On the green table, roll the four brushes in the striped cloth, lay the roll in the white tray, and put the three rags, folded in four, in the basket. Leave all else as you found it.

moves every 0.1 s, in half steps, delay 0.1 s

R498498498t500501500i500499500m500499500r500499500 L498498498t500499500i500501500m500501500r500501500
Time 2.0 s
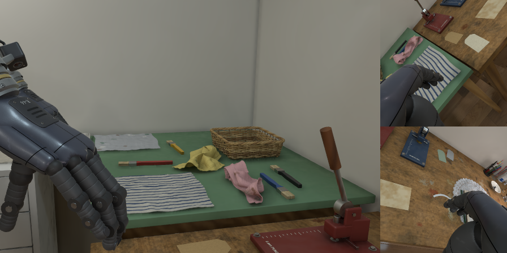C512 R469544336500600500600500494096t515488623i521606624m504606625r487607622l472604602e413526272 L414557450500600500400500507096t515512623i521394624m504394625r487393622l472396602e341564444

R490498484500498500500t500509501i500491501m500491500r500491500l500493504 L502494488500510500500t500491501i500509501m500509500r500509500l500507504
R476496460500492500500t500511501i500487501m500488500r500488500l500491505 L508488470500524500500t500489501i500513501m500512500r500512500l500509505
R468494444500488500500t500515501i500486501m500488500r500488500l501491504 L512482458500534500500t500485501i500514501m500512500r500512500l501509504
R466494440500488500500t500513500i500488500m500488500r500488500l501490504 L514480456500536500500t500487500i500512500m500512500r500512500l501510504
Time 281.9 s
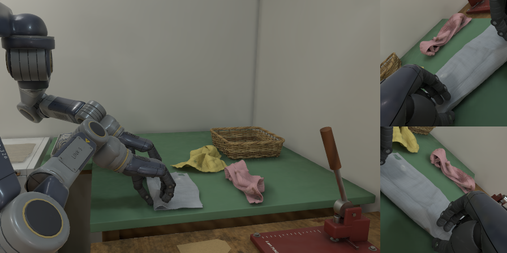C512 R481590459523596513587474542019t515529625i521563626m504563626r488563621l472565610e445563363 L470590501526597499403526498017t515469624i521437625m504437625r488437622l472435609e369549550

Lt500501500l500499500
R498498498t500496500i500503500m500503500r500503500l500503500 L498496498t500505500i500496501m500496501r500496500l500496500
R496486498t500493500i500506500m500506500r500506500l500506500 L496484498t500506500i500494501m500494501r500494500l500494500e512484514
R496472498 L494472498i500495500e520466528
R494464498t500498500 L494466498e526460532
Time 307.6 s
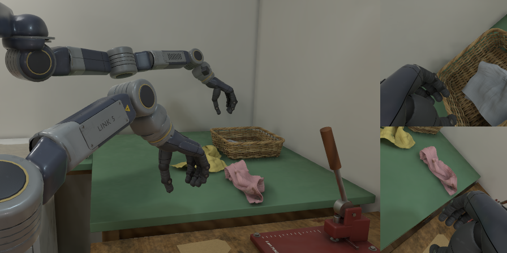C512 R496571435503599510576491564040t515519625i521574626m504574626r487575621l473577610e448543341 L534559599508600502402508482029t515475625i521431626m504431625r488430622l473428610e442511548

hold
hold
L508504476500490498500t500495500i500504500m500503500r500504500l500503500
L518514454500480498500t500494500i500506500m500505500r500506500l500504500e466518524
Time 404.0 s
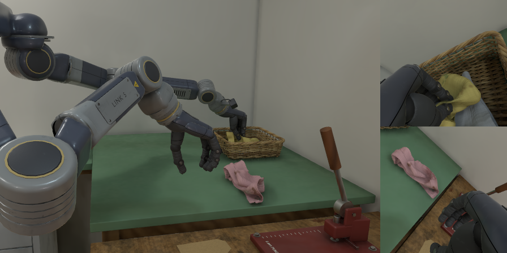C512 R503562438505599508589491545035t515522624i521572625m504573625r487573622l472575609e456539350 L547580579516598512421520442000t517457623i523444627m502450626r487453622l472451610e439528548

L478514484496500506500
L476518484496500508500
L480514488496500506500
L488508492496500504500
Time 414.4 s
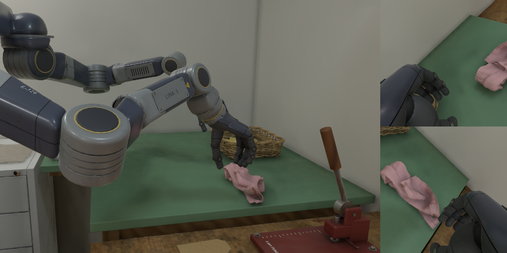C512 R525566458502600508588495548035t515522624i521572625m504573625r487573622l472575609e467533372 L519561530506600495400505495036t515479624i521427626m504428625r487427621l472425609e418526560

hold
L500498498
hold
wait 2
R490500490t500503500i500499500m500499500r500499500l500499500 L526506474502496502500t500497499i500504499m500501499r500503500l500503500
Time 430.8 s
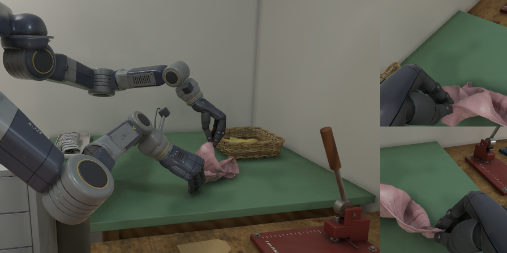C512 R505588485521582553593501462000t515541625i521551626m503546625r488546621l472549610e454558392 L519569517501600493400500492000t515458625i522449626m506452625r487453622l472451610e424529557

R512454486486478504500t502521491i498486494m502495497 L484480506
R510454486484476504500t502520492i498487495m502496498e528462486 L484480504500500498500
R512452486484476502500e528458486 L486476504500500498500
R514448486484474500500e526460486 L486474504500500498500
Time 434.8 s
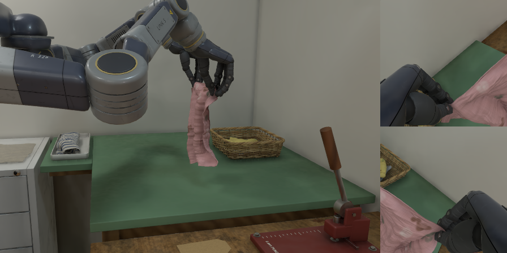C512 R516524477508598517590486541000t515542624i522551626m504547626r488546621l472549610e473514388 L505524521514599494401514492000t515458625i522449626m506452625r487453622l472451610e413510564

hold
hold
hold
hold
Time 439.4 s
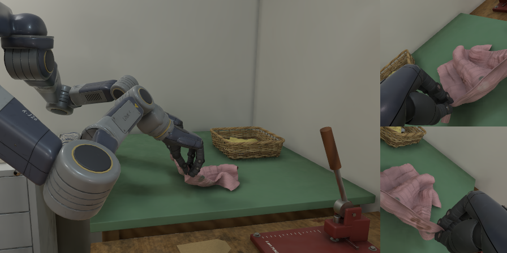C512 R499577471512598516591482538000t515542624i522551626m504547626r488546621l472549610e461547375 L488577516518598495402517489000t515457625i522449626m506452625r487453622l472451610e388545558

R456538482e476530480 L456538484e454522480
R460530484e478524484 L460530486e458516482
R464526484e478522484 L462526486e460508484
R466524486e480520486 L464524486e466496492
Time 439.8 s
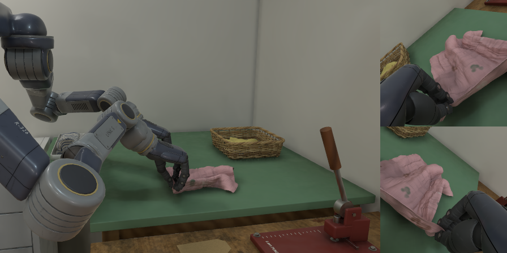C512 R490585468512598516591482538000t515542624i522551626m504547626r488546621l472549610e456553371 L479585513518598495402517489000t515457625i522449626m506452625r487453622l472451610e378550553

R478514490 L476514492e480492500
Le494494502
hold
hold
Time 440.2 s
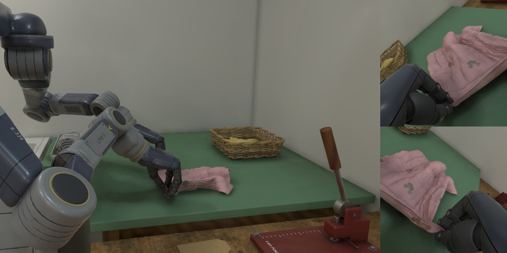C512 R487587466512598516591482538000t515542624i522551626m504547626r488546621l472549610e453556370 L475587511518598495402517489000t515457625i522449626m506452625r487453622l472451610e373549552

R492510496 L490510498e496490508
R484518494 L484518496e492480512
R488512496 L488512496e496486508
R496502496 Le498494504
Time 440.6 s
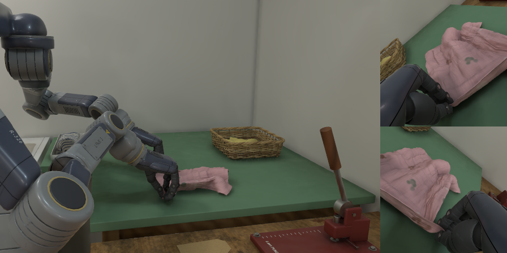C512 R485590466512598516591483538000t515542624i522551626m504547626r488546621l472549610e452557369 L473590511518598495402517489000t515457625i522449626m506452625r487453622l472451610e372547553

L498500500
hold
Rt505537479i496476488m501489494r500501500 Lt505462478r500499500
Rt503526486i497484492m500496496r499505501l499504500 Lt503473486i498516493m498506496r500495500l499496500
Rt501505496i499501498m500509500r499511501l499509500 Lt501495496i499500498m498494499r499486501l498487501
Rt500489500i499512500m500514500r500514501l500515500 Lt501511500i501489500m499488501r500485500l499485501
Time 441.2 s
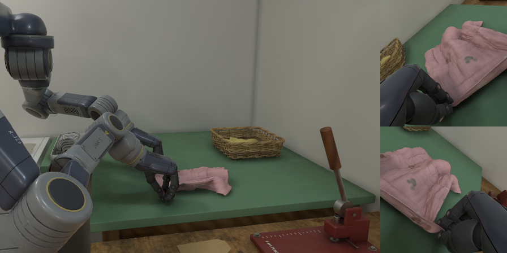C512 R485590466512598516591482538000t515542624i523551626m504547625r488548621l472550609e452558369 L473590511518598495402517489000t514457625i520448626m506452625r487452622l472450610e372546553

Rt499485501i498514500m501513500r501510500 Lt502515500i503487500m500484500r501490500l501488500
Rt500483502i497512499m501514500r501508499 Lt500517501i502489499m500486500r501493499
Rt500493501i499505500m500507500r500505499l501505500 Lt500508500i500495499m499494500l501497499
Ri499500500m500503501 Lt500501500i500500499
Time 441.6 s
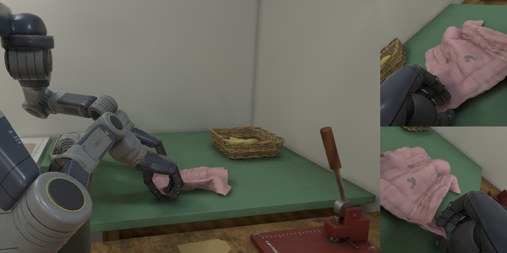C512 R485590465512598516591483538018t515530624i522564625m504562625r488561622l472564610e452558369 L473590511518598495402517489019t515470624i521435626m504436625r488438622l472435610e371546553

R496496498t500499500i500501500m500501500r500504500l500504500 L496496498t500500501i499500500m500499500r500497500l500497499
R494482492500500504500t500499500i500501500m500501500 L490480502500500504500m500499500e510470520
R492462486498500508500t500497500i500504500m500504500r500504500l500504500 L486462508498500508500t500504500i500496500m500496500r500495500l500494500e522434540
R506436480496500508500t500495500i500505500m500505500r500505500l500506500 L496438518498500508500t500505499i500494500m500495500r500494500l500494500e530414546
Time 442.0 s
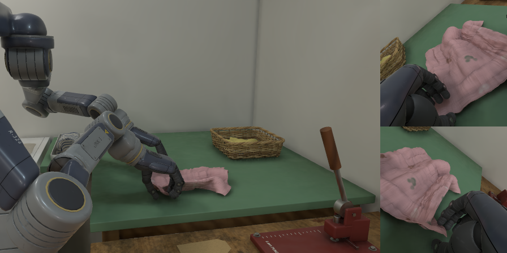C512 R484588464510598516591485538024t515527624i521566625m504566625r488567621l472569610e453556368 L472587511516599495402515489024t515473625i521434625m504434625r488433621l472432609e373539557

R524420476492500506500 L512422528500500508500e536414540
R542430482492498506500 L530430530500502508500t500503500
R556450490494494504500r500501500 L546450528500502506500
R564460494496494502500 L554460526502502504500
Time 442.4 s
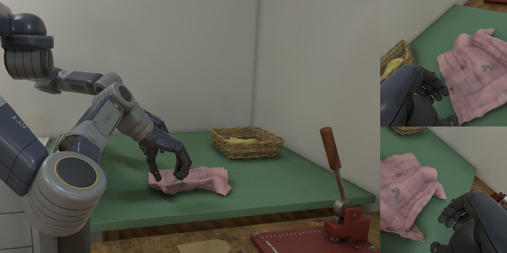C512 R489574461506599511592490539033t515523624i521571625m504571625r488571621l472574610e459549369 L474574517510599494401510489033t515477624i521429625m504429625r488428621l472426609e379526564

R564462494496494502500 L556460526502502504500
R562462494496494502500e524458506 L554460528502502504500
R556462494496494502500e522458508 L550462526502502504500
R534474496e512476506 L530476514500502502500
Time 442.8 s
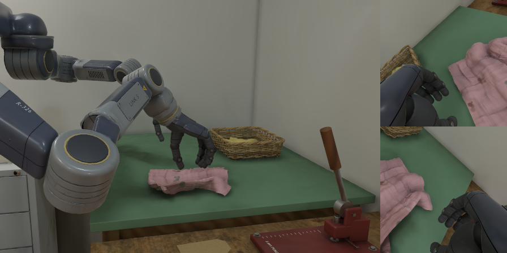C512 R503566460503600508590494544033t515523624i521571625m504571625r488572621l472574610e464540370 L487566523507600495401506491034t515478624i521428625m504429625r488428621l472426609e390518566

L508492504
hold
L496498498
R498500498
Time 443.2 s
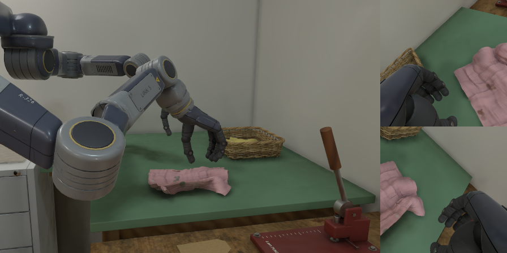C512 R508563460502600507589495545033t515523624i521571625m504571625r488572621l472574610e465537371 L491563526505600495400505492034t515478624i521428625m504429625r488428621l472426609e393515567

R500500498
hold
L500500496
hold
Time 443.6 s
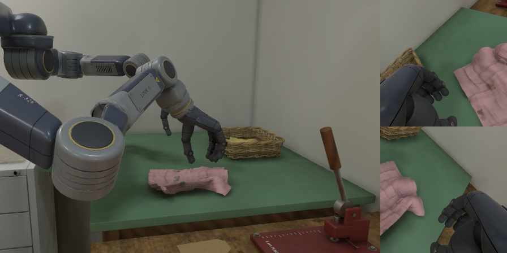C512 R508563460502600507589495545033t515523624i521571625m504571625r488572621l472574610e465537371 L491563525506600495400505492034t515478624i521428625m504429625r488428621l472426609e394515567

hold
hold
R482508494 L524510496
R468518488 L552524494e556512494
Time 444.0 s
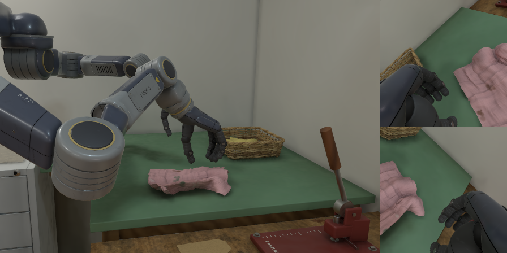C512 R507564460503600507589494545033t515523624i521571625m504571625r488572621l472574610e465538370 L493564525506600495400505492034t515478624i521428625m504429625r488428621l472426609e396516567

R464524484 L564530490500498500500e570508490
R464522484 L564528492
R462522486 L562528492
R460522486 L560528492502498498500
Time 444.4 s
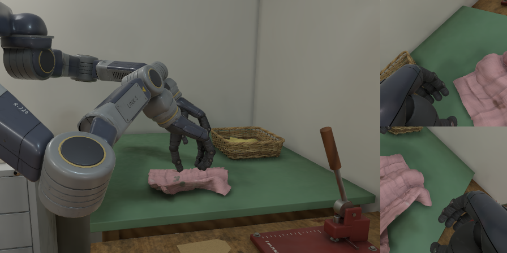C512 R499569456503600507589494545033t515523624i521571625m504571625r488572621l472574610e461543366 L507571524505600495401505491034t515478624i521428625m504429625r488428621l472426609e410519564

R454526488e484518484 L556534490
R450530490 L550540488500498500500
R446532492 L548542488500498500500
R450530494 L542540490500496500500e544518476
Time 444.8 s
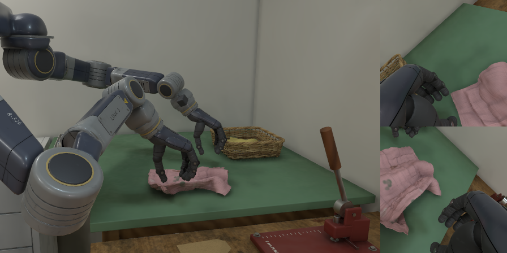C512 R490575455503600507589494545033t515523624i521571625m504571625r488572621l472574610e458547364 L518579522505600495401504490034t515478624i521428625m504429625r488428621l472426609e419523561

R468518496 L526524492e530508484
hold
R498500498
hold
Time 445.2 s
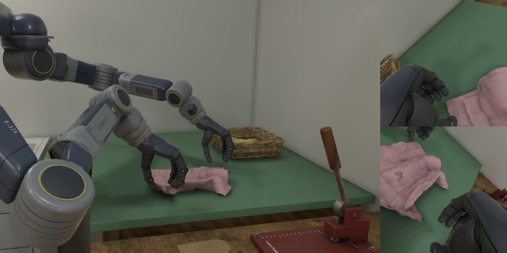C512 R485578454503600507589494545033t515523624i521571625m504571625r488572621l472574610e455551362 L523583521505600495401504488034t515478624i521428625m504429625r488428621l472426609e425525558

L498498500
hold
R496498504498502506500 L496504498
R492498516494506514500 L494512498
R490496524492508518500 L492520498
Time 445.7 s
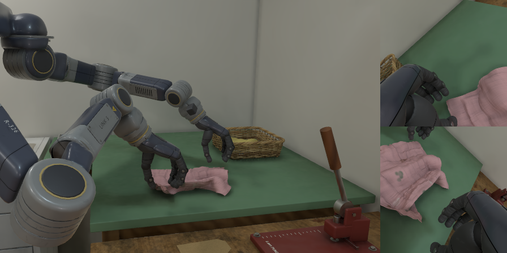C512 R485578455499600506590498544033t515523624i521571625m504571625r488572621l472574610e457550366 L523584521505600495401504488034t515478624i521428625m504429625r488428621l472426609e424526558

R488496528492510520500 L492522498
R488502530494508516500 L492524498
R486518532496504508500 L494528498
R486532522e500506520 L496524498
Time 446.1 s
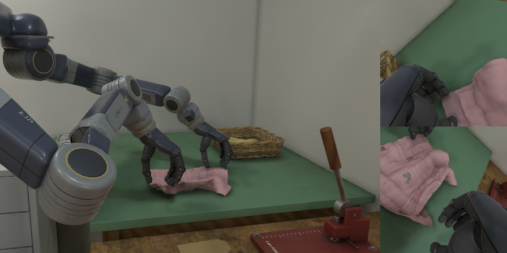C512 R482578461487599501592512538033t515523624i521571625m504571625r488572621l472574610e461548376 L521589521505600495401504488034t515478624i521428625m504429625r488428621l472426609e423529557

R486544506e490516500 L498512498
R490548496e484522490
R490544492
R490532490
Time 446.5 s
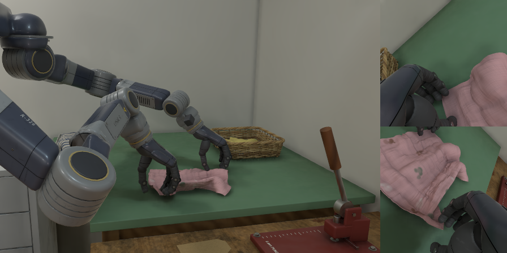C512 R479587463487599500592512538033t515523624i521571625m504571625r488572621l472574610e459551376 L521591521505600495401504488034t515478624i521428625m504429625r488428621l472426609e423530557

R486514488
R484502484
R484502482
R484502482
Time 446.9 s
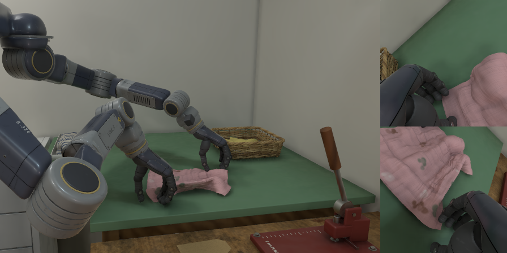C512 R477591460487599501592511538033t515523624i521571625m504571625r488572621l472574610e456554372 L521591521505600495401504488034t515478624i521428625m504429625r488428621l472426609e423530557

R484502482
R486488486 Lt500499500
R492462488
R496456494e516478500
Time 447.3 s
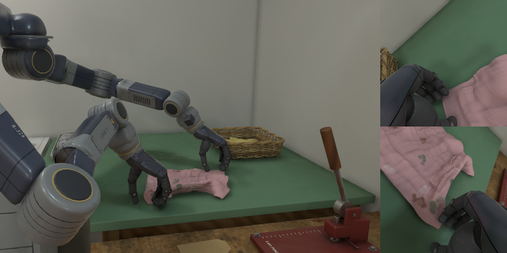C512 R474590457487599501592512538033t515523624i521571625m504571625r488572621l472574610e455555370 L521591521505600495401504488034t515478624i521428625m504429625r488428621l472426609e423530557

R498474498 Lt501499501
hold
hold
hold
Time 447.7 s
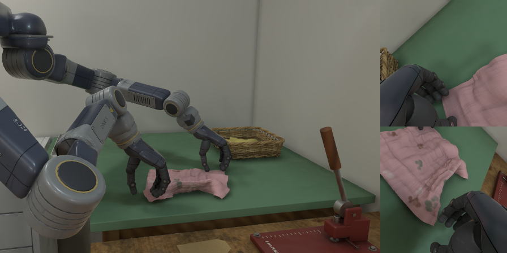C512 R474584457487599500592512538033t515523624i521571625m504571625r488572621l472574610e457552370 L521591521505600495401504488034t515478625i521428625m504429625r488428621l472426609e423530557

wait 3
Lt501499500
R500500498
hold
hold
R530490502500504500500
R560480506500510500500 Lt501499499
R570476508502512498500
